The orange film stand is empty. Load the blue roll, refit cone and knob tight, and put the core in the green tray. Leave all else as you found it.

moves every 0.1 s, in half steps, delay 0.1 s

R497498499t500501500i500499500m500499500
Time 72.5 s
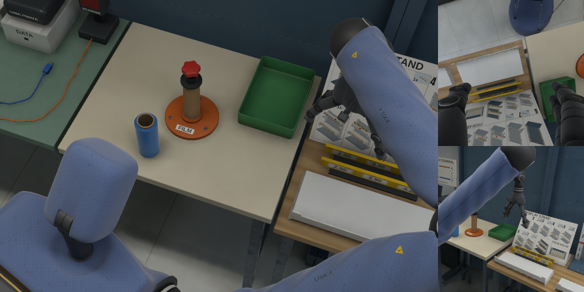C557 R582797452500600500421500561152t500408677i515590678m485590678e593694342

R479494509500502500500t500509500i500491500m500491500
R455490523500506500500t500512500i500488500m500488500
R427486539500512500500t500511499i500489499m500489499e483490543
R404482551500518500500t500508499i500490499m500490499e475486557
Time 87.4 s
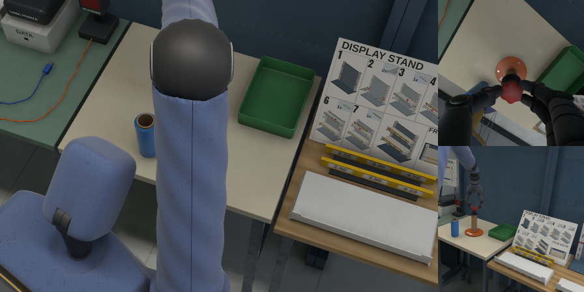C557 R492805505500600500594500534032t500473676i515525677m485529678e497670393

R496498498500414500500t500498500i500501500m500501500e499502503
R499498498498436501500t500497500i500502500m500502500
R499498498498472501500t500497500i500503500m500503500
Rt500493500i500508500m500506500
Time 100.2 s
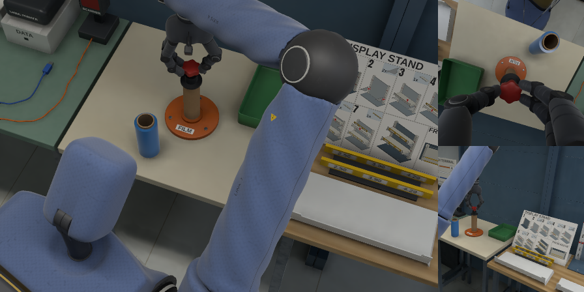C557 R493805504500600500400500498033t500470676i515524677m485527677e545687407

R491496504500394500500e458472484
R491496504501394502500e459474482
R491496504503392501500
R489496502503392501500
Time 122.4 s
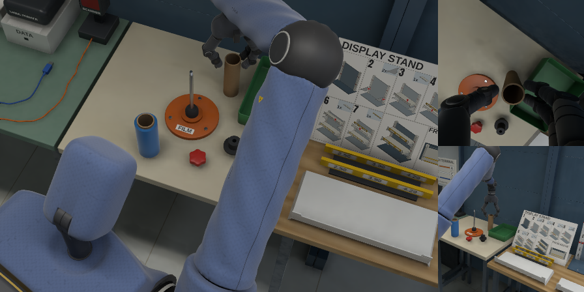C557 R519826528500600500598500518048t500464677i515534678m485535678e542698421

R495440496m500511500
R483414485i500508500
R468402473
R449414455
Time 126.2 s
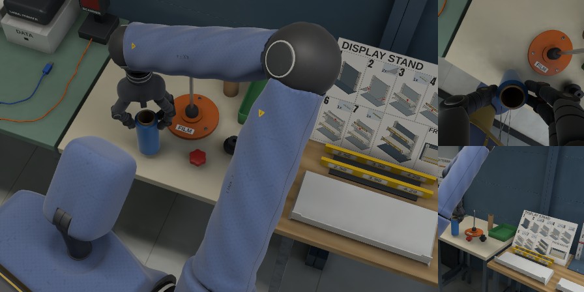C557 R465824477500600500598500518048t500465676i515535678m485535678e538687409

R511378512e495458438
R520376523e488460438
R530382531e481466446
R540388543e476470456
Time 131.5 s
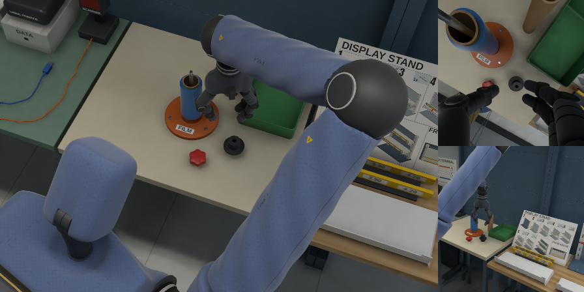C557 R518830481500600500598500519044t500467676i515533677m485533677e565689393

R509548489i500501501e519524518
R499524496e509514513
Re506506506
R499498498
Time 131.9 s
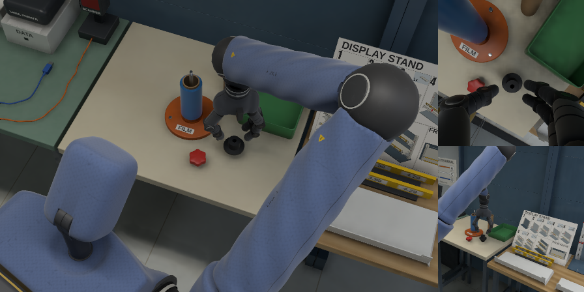C557 R520839478500600500598500519048t500464677i515535678m485535678e567692395

hold
hold
hold
R500514500t500502499i500498499m500498499
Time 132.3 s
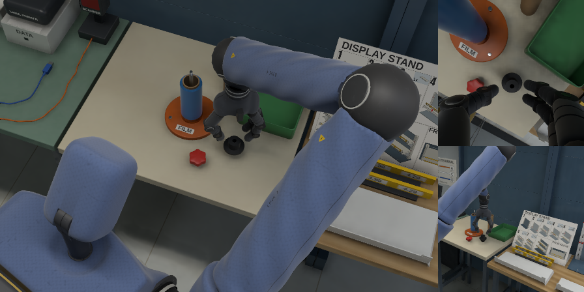C557 R521839478500600500598500519048t500464677i515535678m485535678e567692395

R502530499t500506499i500495499m500495499
R500534500t500502500i500498500m500498500
R498526501t500504500i500497500m500497500
R497516499t500505501i500494501m500494501
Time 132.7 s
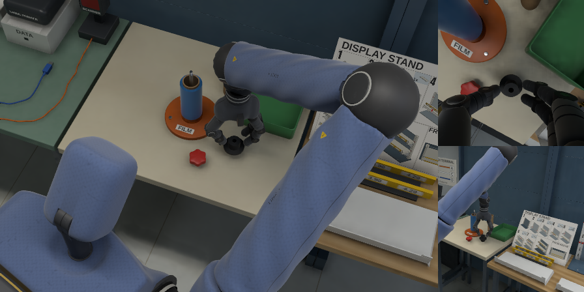C557 R521846478500600500598500519042t500468676i515532678m485532678e569695398

R496508498t500511500i500489500m500489500
R497504499t500511500i500488500m500488500
Rt500503499i500497499m500497499
R497498499t500506497i500496498m500495498
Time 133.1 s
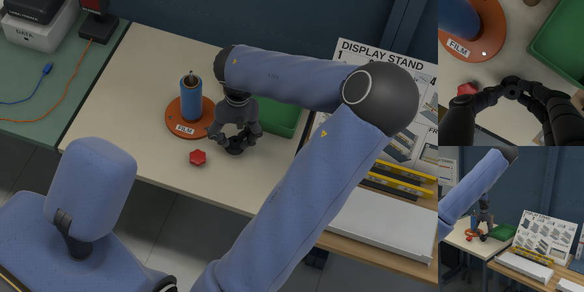C557 R521848478500600500598500519023t500477677i515522678m485523679e569697400

Rt500511496i500494497m500492497
Ri500493498
Rt500508498i500494499m500493498
R497492499t500506498i500495499m500494498
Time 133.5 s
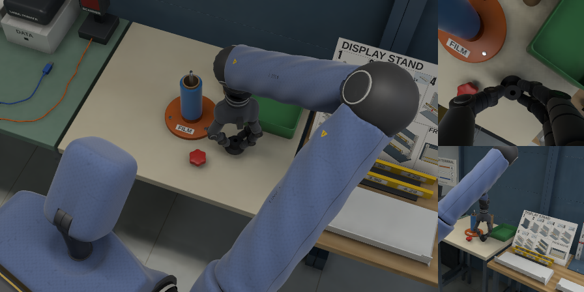C557 R521848478500600500598500519022t500478676i515522677m485523678e569697400

R497470499e493484486
R496442501e487472470
R490412507e481462460
R484396513e475458459
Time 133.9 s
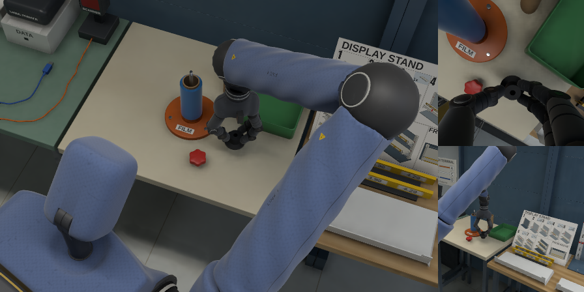C557 R521839478500600501598500519022t500478676i515522678m485523678e567693396

R476390518t500507497m500493498e468460466
R469392525t500509497i500494498m500492498e460464476
R461398535t500510497i500493498e451466487
R454402540m500491498e446470498
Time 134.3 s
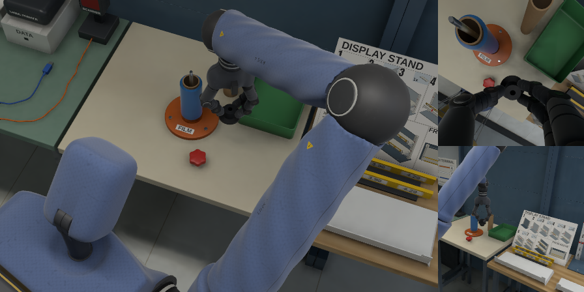C557 R514813484500600501598500519022t500478676i515522678m485523678e557682387

R446410545i500492498m500490497e442476510
R440416551e438480519
R435428557e433486533
R433444561t500508497i500494498m500492497e434494541
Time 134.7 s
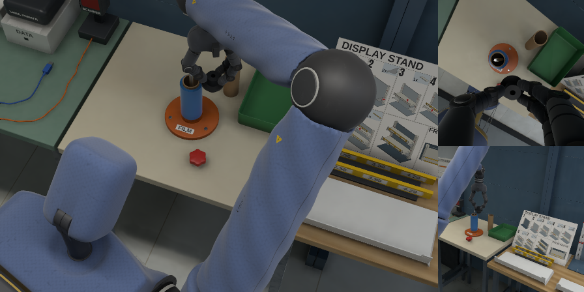C557 R502794495500600500598500518021t500478676i515521678m485522678e543677390

R440478554t500510497i500493498m500491497
R453510541t500510496i500492497
R474526522
R490526507t500507498i500495498m500494498
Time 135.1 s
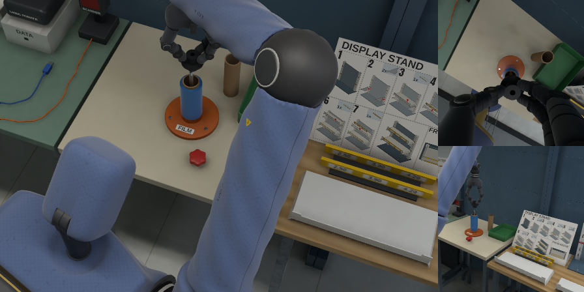C557 R492794504500600500598500519021t500478676i515521678m485522678e535678398

R499514498
hold
hold
hold
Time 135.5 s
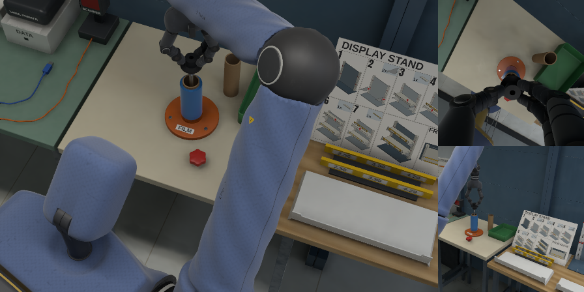C557 R492797504500600500598500519022t500477676i515521678m485522678e535679400

hold
R496500501
R494504499
R496506498
R497508499
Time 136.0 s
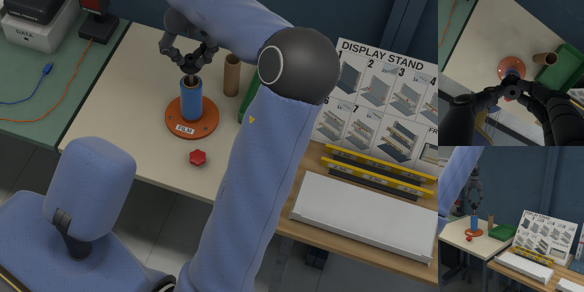C557 R492797504500600500598500519022t500477676i515521678m485522678e536680400

R497508499
R497508499
hold
hold
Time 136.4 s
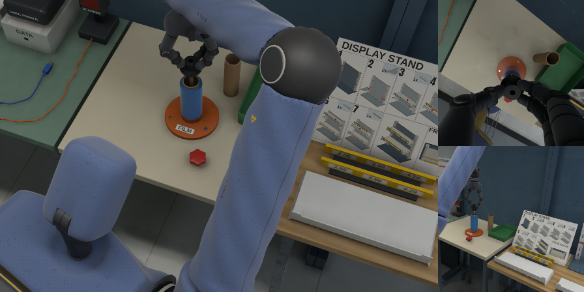C557 R492800504500600500598500519022t500477676i515521678m485522678e536680401

hold
R497520499
R497542499
R498550501
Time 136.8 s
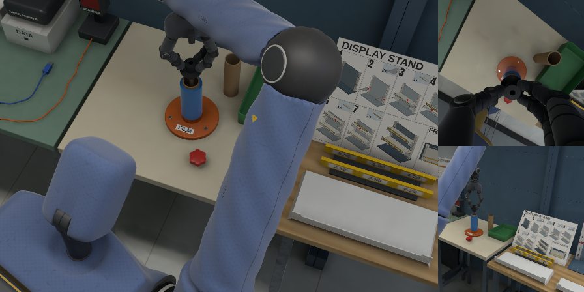C557 R492803504500600500598500519022t500477676i515521678m485522678e537681402

R497546499
R497534499
R497522499
hold
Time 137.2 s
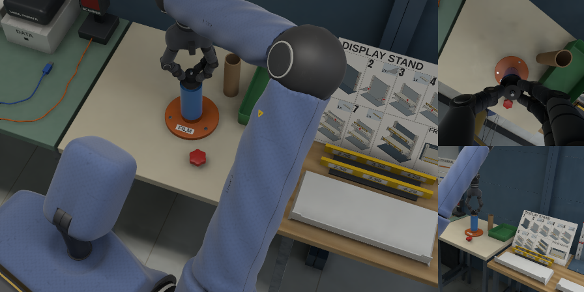C557 R492812504500600500598500519022t500477676i515521678m485522678e540685407

R497502499
Rt500509497m500493498
Rt500510497i500494499m500492498
Rt500508497i500495499m500494498
R497500499t500502499i500498499m500498499
Rt500499500i500501500m500501500
R497498499t500498500i500502500m500502500
Rt500497500i500504500m500503500
Rt500496500i500505500m500504500
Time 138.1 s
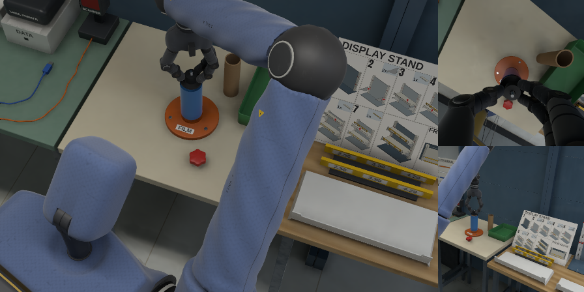C557 R492812505500600500598500519026t500475676i515523678m485524678e540686407

Rt500495500i500505500m500505500
Rm500503500
hold
R497492499t500495500i500505500m500504500
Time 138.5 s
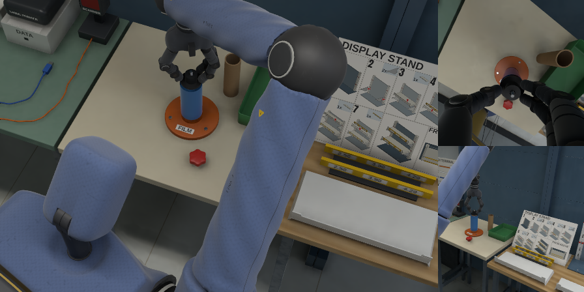C557 R492813504500600500598500519035t500470676i515528678m485529678e540686407

R497468499t500490500i500510500m500510500
R497442492
R500438464500494500500t500494500i500506500
R507454435500486500500
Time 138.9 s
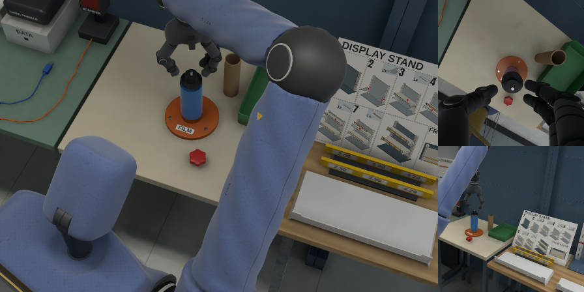C557 R492804503500600501598500519053t500461676i515537678m485537678e539683404

R510500414500480500500e531480441
R513546407500474500500e540494455
R512574413497472499500
R509584422497472499500
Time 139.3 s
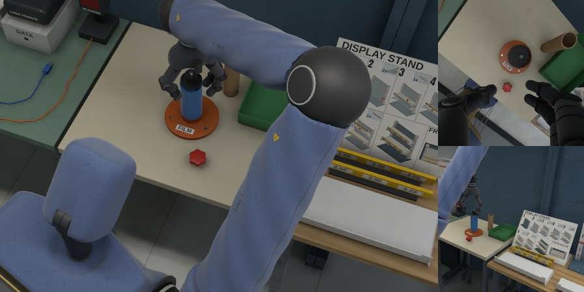C557 R495808484500600501593499536056t500460676i515538678m485538678e545678390

R506594436500472500500
R505600446500472500500
R504602459498476501500e521530539
R501594473498480501500e512532547
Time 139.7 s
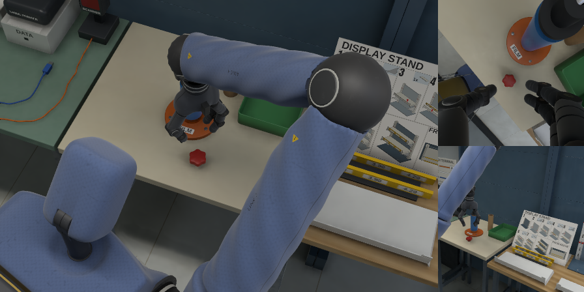C557 R497830471500600501584499555056t500460676i515538678m485538678e554682392

R498572487500486500500
R498548494502492499500
R498524497
R497506499500500500500
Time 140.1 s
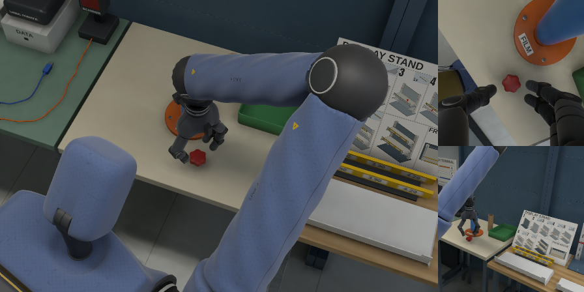C557 R498844468500600500578500562056t500460676i515538678m485538678e555688400

hold
hold
hold
R495514503500508500500
R493530504500516500500
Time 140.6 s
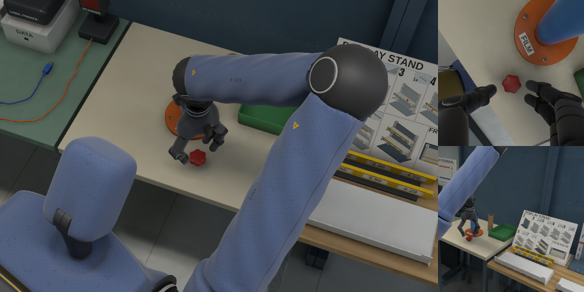C557 R497845468500600500579500561056t500460676i515538678m485538678e556690402

R495534503500514500500
R497528502500508500500t500504500i500496500m500496500
R497518499t500512500i500488500m500488500
R497510499
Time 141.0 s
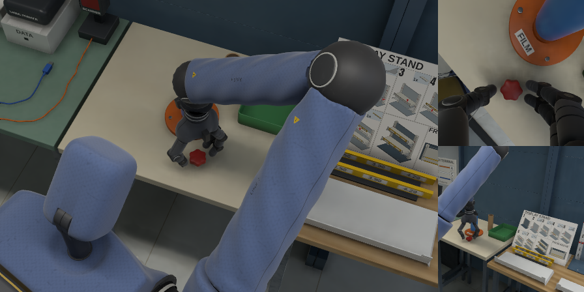C557 R497851469500600500584500554055t500461676i515538678m485538678e557693407

R497504499t500511500i500489500m500489500
Rt500503499i500499499m500498499
Rt500507497i500497498m500495498
Rt500512495i500493497m500491497
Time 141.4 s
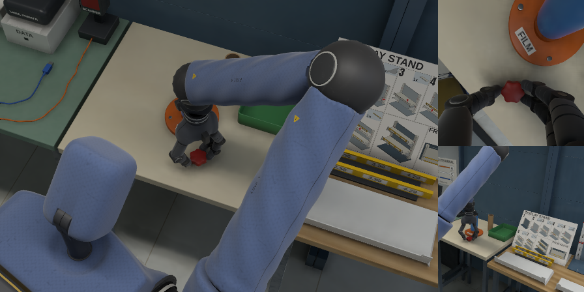C557 R497853469500600500584500554036t500470677i515528678m485530678e557694408

Ri500492498
Rt500510498
R497492499t500507498i500494499m500492498
R497464499e493480476
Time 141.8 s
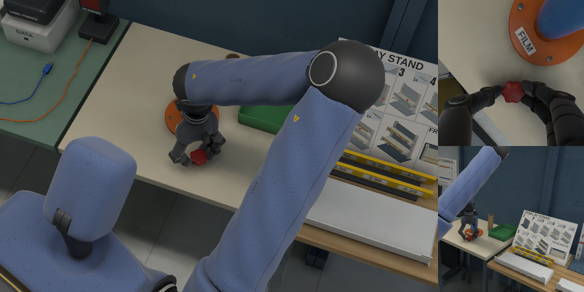C557 R497853469500600500584500554035t500471676i515527677m485529678e557694408

R498430501502498499500t500508498i500495499e491462453
R496398505500496500500e490454437
R496380512500492500500t500509498i500494499e486452432
R494374523499492498500t500510497i500493498m500490498e478454438
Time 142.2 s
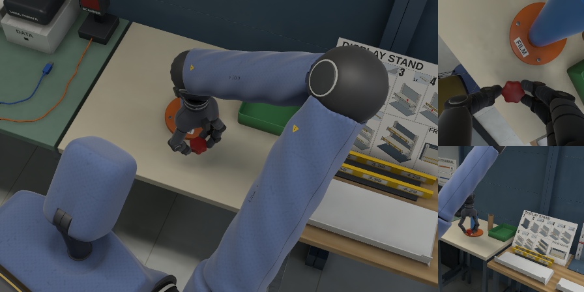C557 R497836470500600501583500556035t500471676i515527677m485529678e555687398

R493376536497492499500t500511497i500492498e470460451
R491382552498490501500t500512496m500489497e460466469
R488390565500490500500t500513496i500491498m500488497e451472487
R486408584499490498500
